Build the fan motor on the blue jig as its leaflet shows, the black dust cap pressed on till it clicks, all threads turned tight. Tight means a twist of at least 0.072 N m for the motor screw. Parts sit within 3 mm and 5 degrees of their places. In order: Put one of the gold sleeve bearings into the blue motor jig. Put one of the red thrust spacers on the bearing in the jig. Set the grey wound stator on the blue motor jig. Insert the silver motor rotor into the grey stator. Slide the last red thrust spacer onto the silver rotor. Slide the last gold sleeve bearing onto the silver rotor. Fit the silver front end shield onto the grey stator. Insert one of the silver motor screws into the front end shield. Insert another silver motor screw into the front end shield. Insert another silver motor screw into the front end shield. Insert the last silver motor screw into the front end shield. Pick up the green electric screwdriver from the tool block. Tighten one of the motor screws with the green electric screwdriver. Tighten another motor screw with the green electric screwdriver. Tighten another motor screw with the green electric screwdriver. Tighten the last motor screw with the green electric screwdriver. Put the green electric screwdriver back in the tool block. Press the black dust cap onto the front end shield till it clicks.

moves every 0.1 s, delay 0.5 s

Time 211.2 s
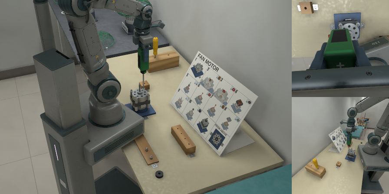C536 R496711614501600501541500409042e438618556

hold
R501502500
R501499500
R501496500
R501492499
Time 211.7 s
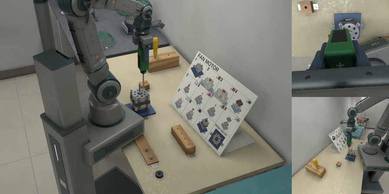C536 R496711614501600501543500410042e438618555

R501488499
R501485499
R503482494
R506481487
R511482473e484503496
